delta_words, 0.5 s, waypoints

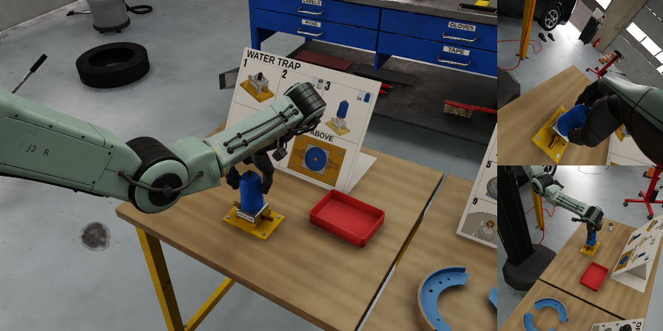R -44 703 810, 0 100 0, -90 0 44, 50, tips 19 20 149, 31 89 150, 8 89 150, -13 50 68. Camera 824, -4 62 78, 100 7 0

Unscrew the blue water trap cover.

R down 1 away 1 cw 2 open 9t500497500i500505500m500505500r500499506
